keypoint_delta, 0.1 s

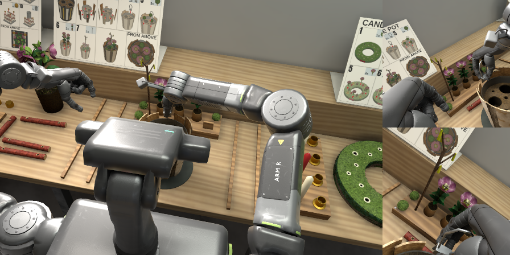R -36 738 763, -14 99 0, 6 1 100, 8, tips 15 36 125, 23 58 126, 6 59 125, -10 43 56, -22 42 51. L -261 618 669, 39 92 -2, -45 17 -88, 26, tips 15 -18 124, 15 -75 125, 7 -44 74, -10 -40 66, -22 -39 59. Base. Camera 1796, 4 73 68, 100 -6 0

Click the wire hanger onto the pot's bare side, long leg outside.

R500509498499501508499501493t502515495i499492497m500494497r500500500l500500500 L500500500498501496502499504t500500500i501501500m500500500r500500500l500500500 B500500500
